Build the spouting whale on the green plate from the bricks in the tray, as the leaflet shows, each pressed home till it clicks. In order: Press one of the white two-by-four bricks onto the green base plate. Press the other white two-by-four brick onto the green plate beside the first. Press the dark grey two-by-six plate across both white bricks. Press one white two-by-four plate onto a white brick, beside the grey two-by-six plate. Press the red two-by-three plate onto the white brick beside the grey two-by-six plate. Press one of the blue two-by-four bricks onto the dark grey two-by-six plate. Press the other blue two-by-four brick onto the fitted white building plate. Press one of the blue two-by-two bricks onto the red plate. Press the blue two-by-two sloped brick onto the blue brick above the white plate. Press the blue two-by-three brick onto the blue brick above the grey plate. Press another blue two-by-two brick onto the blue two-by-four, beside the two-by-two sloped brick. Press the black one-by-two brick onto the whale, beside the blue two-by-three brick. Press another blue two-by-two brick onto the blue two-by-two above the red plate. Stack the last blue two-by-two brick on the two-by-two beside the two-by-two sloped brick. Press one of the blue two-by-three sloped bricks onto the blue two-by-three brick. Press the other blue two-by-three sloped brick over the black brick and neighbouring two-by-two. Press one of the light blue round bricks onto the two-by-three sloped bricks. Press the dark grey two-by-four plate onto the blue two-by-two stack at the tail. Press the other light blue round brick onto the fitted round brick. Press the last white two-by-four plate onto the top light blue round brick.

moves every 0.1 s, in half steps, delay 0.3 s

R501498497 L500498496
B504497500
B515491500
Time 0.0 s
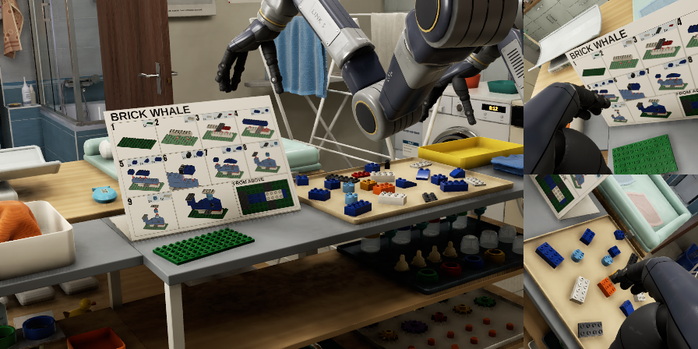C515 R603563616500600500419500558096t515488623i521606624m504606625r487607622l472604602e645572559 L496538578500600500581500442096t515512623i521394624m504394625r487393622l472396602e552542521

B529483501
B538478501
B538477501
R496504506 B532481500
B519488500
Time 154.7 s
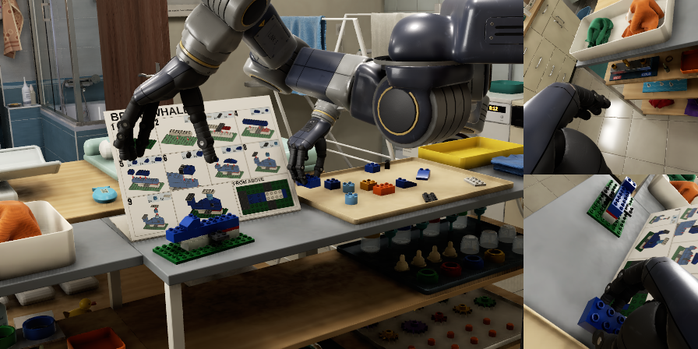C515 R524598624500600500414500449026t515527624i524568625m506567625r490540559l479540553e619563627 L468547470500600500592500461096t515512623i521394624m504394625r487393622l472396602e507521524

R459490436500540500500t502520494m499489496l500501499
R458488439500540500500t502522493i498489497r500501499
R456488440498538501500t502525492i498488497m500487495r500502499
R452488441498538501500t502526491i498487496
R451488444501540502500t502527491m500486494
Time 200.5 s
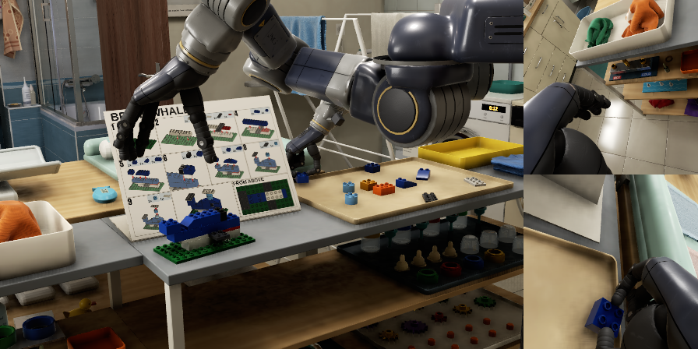C515 R524611684502600501401502488015t517525607i517567608m507543563r490541557l478541552e603546636 L468547470500600500592500461096t515512623i521394624m504394625r487393622l472396602e507521524

R542474412500518500500m500501500r499501499e592460478
R540484402500522500500
R534488397498522501500
R527488396498522501500
R523488395497522499500e536430476
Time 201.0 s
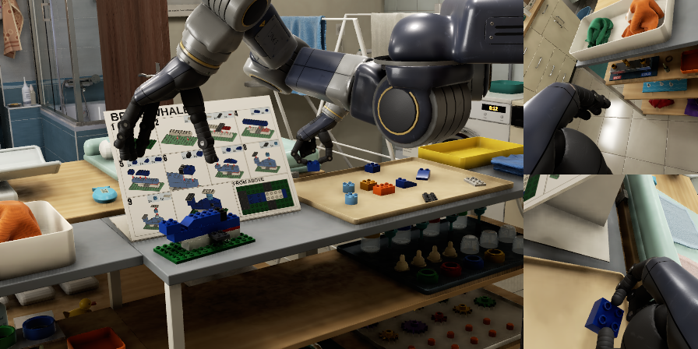C515 R533602666503600502400503502016t517525607i517567608m507545563r490542556l478542551e625535632 L468547470500600500592500461096t515512623i521394624m504394625r487393622l472396602e507521524

R516488394497522499500
R507488393498522501500
R499488394498522501500e489448493
R489490395497522499500e481486507
R477490400497524499500
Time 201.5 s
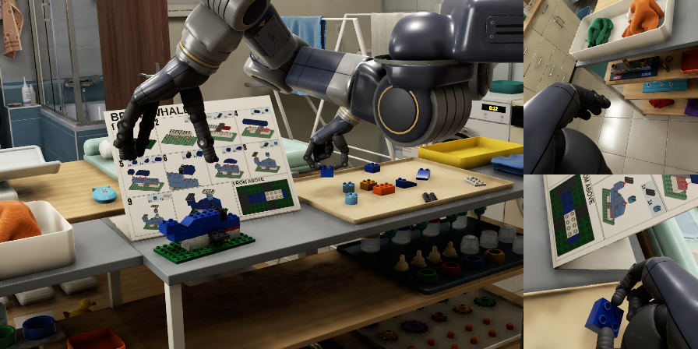C515 R538599635503600500403503524016t517525607i517567608m507545563r490542556l478542551e634516625 L468547470500600500592500461096t515512623i521394624m504394625r487393622l472396602e507521524

R464488404500524500500
R454488411501524502500e421566547
R442488415501524502500e386564549
R434488420500524500500e351546541
R426488427499524498500e334526526
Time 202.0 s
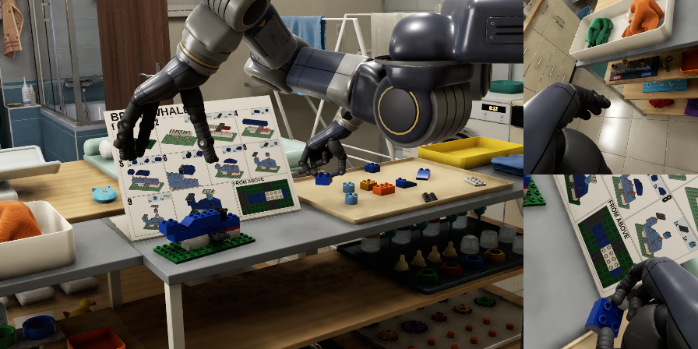C515 R531596611503600499409503542016t517525607i517567608m507545563r490542556l478542551e623522632 L468547470500600500592500461096t515512623i521394624m504394625r487393622l472396602e507521524

R420490434500524500500e333518505
R417490437500522500500e341516485
R412488443500522500500e351510468
R411488450500522500500e366506456
R411494456503522501500e383506450
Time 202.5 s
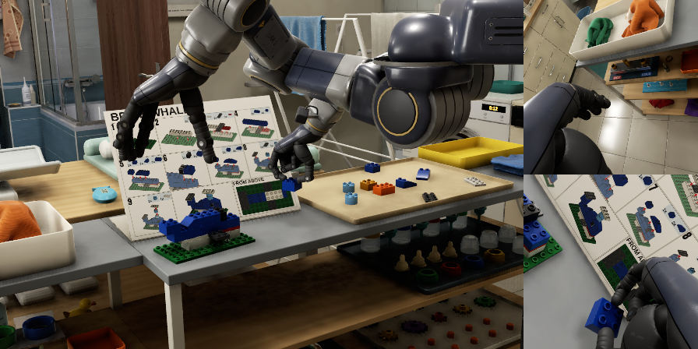C515 R510594593502600499421503561016t517525607i517567608m507545563r490542556l478542551e581530637 L468547470500600500592500461096t515512623i521394624m504394625r487393622l472396602e507521524

R413506462503522501500e396514445
R422516469500520500500e418518447
R441526479500516500500
R465528487501510502500
R487514494
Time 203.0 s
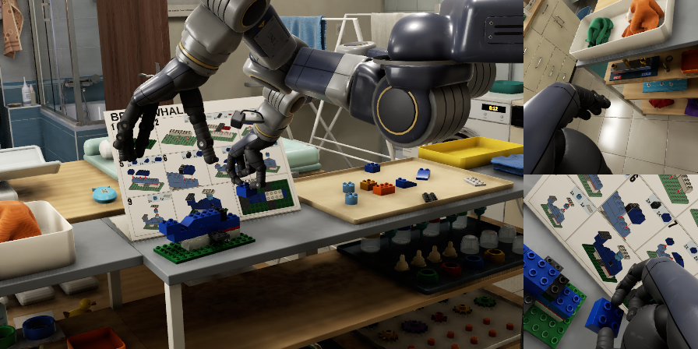C515 R486594582503600499435503576016t517525607i517567608m507545563r490542556l478542551e551533624 L468547470500600500592500461096t515512623i521394624m504394625r487393622l472396602e507521524

R499502498
hold
hold
hold
hold
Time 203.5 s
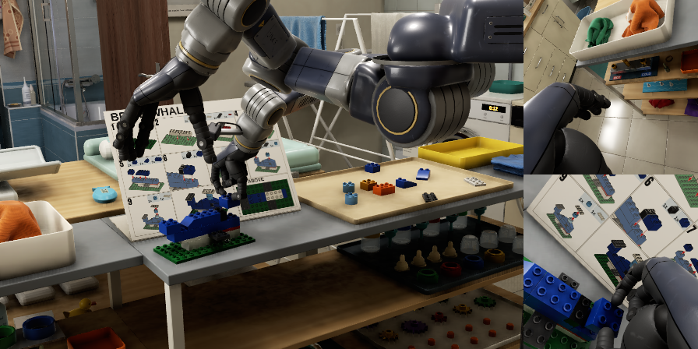C515 R481598581502600499439502579016t517525607i517567608m507545563r490542556l478542551e546536620 L468547470500600500592500461096t515512623i521394624m504394625r487393622l472396602e507521524

R503500501
hold
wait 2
R502510499500502500500
R500520500501504502500
R499520498
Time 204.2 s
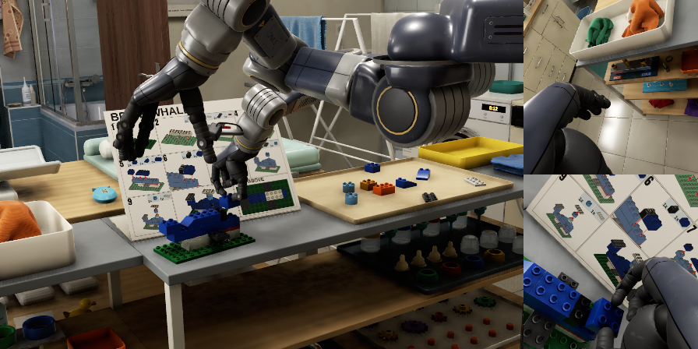C515 R481598581502600499438502579016t517525607i517567608m507545563r490542556l478542551e547536620 L468547470500600500592500461096t515512623i521394624m504394625r487393622l472396602e507521524

R499516496
R499512498
R501508497
hold
hold
